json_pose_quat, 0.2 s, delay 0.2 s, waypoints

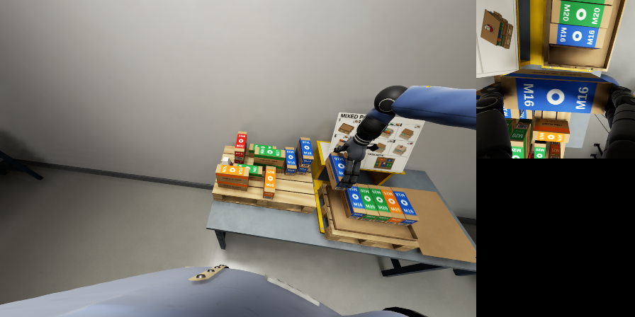R 712 -377 341, 1 0 -100, -100 -8 -1, 152, tips 0 -99 172, 15 98 173, -15 98 172. Base. Camera 133 7 992, 63 13 -77, 20 -98 -1
{"arm": {"position": [0.712, -0.377, 0.341], "rotation": [0.002, -0.734, 0.679, -0.003], "gripper": 0.152, "thumb": [0.000, -0.099, 0.172], "index": [0.015, 0.098, 0.173], "middle": [-0.015, 0.098, 0.172]}, "base": [0.000, 0.000, 0.000]}

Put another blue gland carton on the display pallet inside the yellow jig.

{"arm": {"position": [0.663, -0.438, 0.301], "rotation": [0.002, -0.751, 0.660, 0.003], "thumb": [0.000, -0.085, 0.178], "index": [0.015, 0.086, 0.178], "middle": [-0.015, 0.087, 0.177]}, "base": [0.000, 0.000, 0.001]}
